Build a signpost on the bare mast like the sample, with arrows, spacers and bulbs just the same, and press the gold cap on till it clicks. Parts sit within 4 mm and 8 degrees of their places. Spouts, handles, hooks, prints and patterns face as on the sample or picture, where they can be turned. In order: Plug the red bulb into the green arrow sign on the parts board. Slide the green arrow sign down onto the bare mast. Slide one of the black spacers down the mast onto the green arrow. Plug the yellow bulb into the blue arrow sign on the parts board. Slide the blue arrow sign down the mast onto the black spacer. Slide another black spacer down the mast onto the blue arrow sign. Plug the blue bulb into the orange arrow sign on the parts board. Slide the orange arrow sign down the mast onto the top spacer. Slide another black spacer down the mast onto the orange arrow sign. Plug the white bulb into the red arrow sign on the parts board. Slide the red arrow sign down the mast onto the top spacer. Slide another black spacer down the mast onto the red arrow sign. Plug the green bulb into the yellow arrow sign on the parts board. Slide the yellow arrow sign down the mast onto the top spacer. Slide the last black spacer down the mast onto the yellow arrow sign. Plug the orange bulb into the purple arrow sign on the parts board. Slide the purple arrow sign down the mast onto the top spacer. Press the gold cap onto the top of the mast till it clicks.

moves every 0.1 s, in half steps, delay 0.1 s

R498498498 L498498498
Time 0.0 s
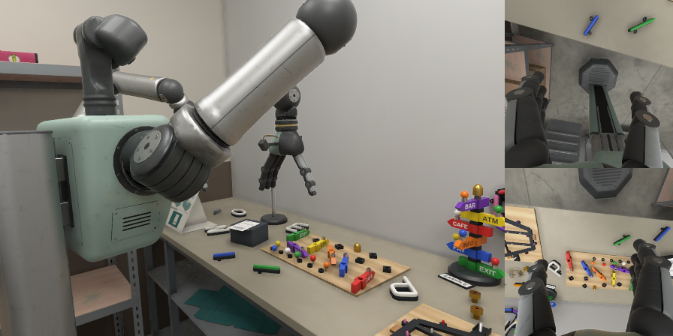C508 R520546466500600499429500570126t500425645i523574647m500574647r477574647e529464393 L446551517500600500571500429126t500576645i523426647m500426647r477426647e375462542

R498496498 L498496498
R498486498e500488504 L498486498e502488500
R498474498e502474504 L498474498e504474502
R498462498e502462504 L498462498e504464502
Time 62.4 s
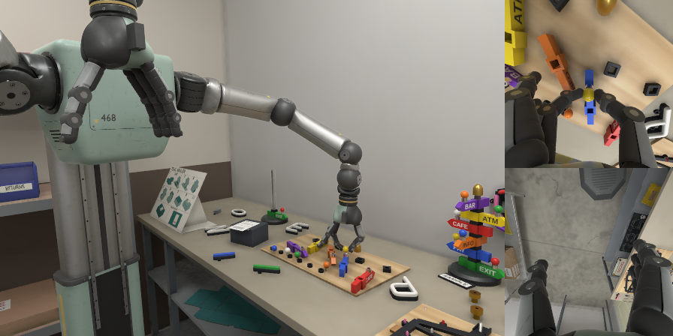C508 R452504369499600500563500577126t500425645i523574647m500574647r477574647e379422353 L571609514496600502587504451013t500516644i523423645m500485646r477416643e524494549

L496510500
hold
hold
hold
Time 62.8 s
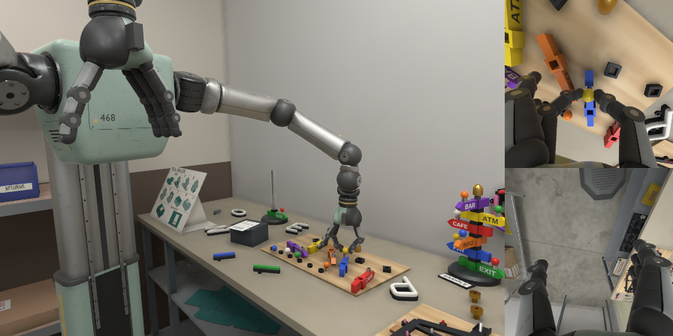C508 R451504369499600500563500577126t500425645i523574647m500574647r477574647e379422353 L571610514496600502587504451012t500515644i523423645m500485646r477416643e525495548

L496502500t500484493m500527487r500497499
L496498500t500501500m500501500r500499500
L498498500m500500501
Lm500499500r500502501
Lt500500499
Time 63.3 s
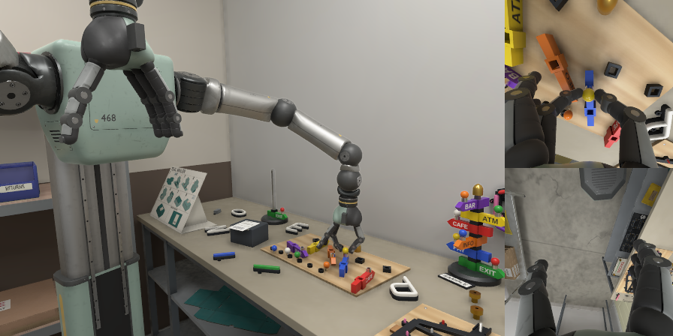C508 R452504369499600500563501577126t500425645i523574647m500574647r477574647e379422353 L571610514496600502587505451016t500517644i523423645m500484647r477415643e524495548

L496498500t500501500i500498499m500500499r500501501
Lt500505500i500494497m500496499r500495497
L496496500t500508501i500488494m500493500r500488492
L496484498t500509501i500482490r500487491
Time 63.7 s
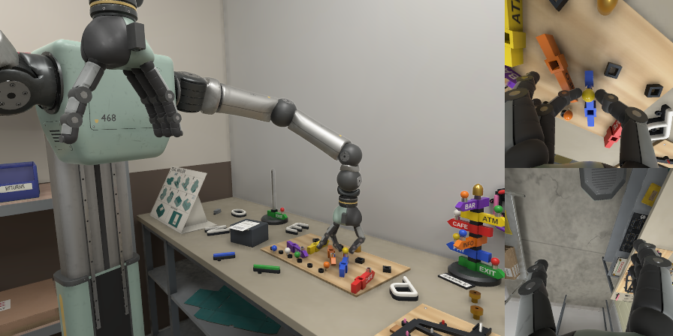C508 R452504369499600500563501577126t500425645i523574647m500574647r477574647e379422353 L571610514496600502587505451021t500520644i523419643m500481646r477414642e524495548

L496474496500498498500t500505501m500497501r500489491
L492474488506498494500t500502500i500489492
L483482474512496492500i500493494r500496497
L477496455518494489500i500494495r500497497
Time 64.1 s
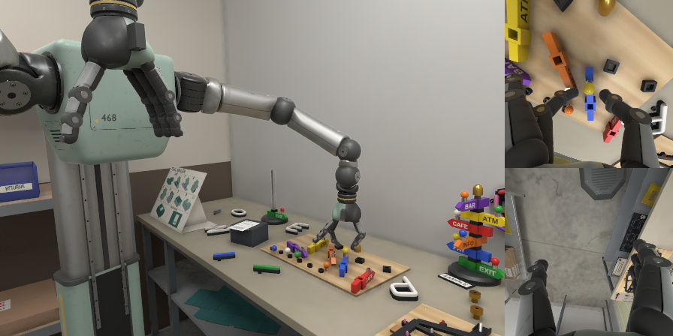C508 R452504369499600500563501577126t500425645i523574647m500574647r477574647e379422353 L570606512499600505588503452032t500526645i523402633m500476647r477405635e524493550

L470508441524492487500
L470514435528492485500r500496497
L472516435530492485500
L479512453522492487500
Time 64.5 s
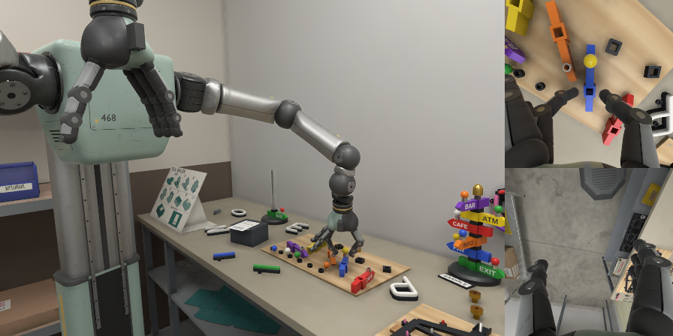C508 R452504369499600500563501577126t500425645i523574647m500574647r477574647e379422353 L565608500508597523591502458031t500525645i523397629m500477647r477404635e528496540

L485506470512494492500r500496497
L492502488506498496500r500496496
L494500492504500498500
L496500498
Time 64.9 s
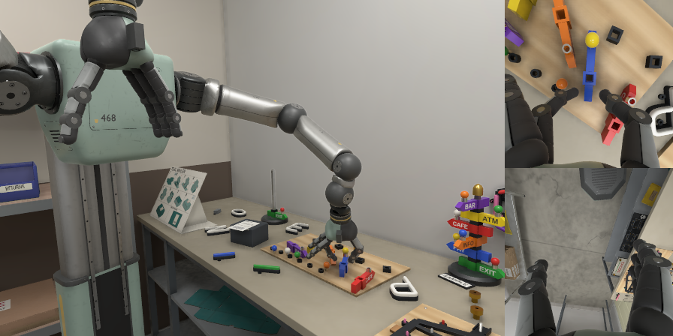C508 R452504369499600500563500577126t500425645i523574647m500574647r477574647e379422353 L563610494512594532592501461031t500525645i523397629m500477647r477400631e530500528

L498500498500500498500
L498498500
hold
hold
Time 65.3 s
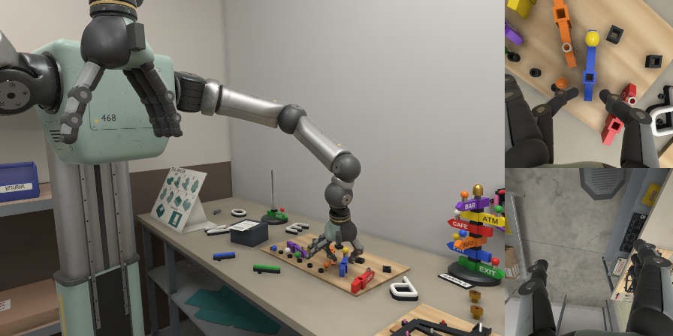C508 R452504369499600500563500577126t500425645i523574647m500574647r477574647e379422353 L563610494513594532592500461031t500525645i523397629m500477647r477398629e530501527

hold
L498508500m500502499
L496516500498500500500t500496499i500501501m500507498r500501501
L496522500t500499500i500501500m500501500r500499500
L498522500t500498500m500503500r500500501e500508486
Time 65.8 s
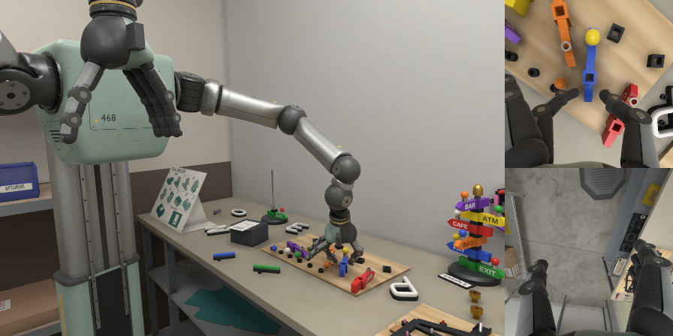C508 R452504369499600500563500577126t500425645i523574647m500574647r477574647e379422353 L562612494513594531592500461029t500525644i523397629m500479646r477398629e530502527

L498520500500500498500t500500501i500499499m500498501r500499500e501506482
L498514500i500498498e500506488
L496508500
Li500496496
